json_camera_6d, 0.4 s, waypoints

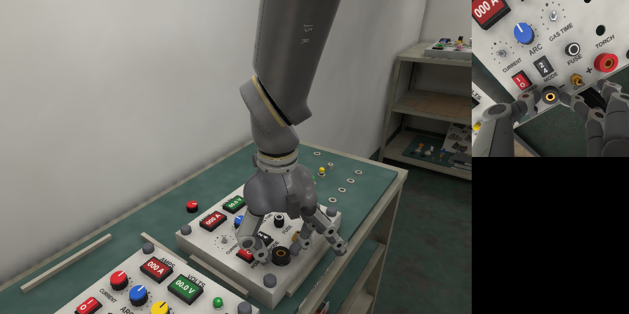R 79 164 573, 9 87 49, 96 -20 18, 33, tips 0 -30 176, 30 95 176, 0 27 178, -30 98 175. Base. Camera 501, -5 -88 -48
{"arm": {"position": [0.079, 0.164, 0.573], "rotation": [-0.258, -0.451, 0.854, 0.962, -0.204, 0.183], "gripper": 0.033, "thumb": [0.000, -0.030, 0.176], "index": [0.030, 0.095, 0.176], "middle": [0.000, 0.027, 0.178], "ring": [-0.030, 0.098, 0.175]}, "base": [0.000, 0.000, 0.000]}

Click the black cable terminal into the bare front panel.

{"arm": {"position": [0.079, 0.162, 0.572], "rotation": [-0.246, -0.448, 0.860, 0.965, -0.197, 0.174], "gripper": 0.038, "thumb": [0.000, -0.032, 0.176], "index": [0.030, 0.120, 0.160], "middle": [0.000, 0.030, 0.178], "ring": [-0.030, 0.121, 0.160]}, "base": [0.000, 0.000, 0.001]}
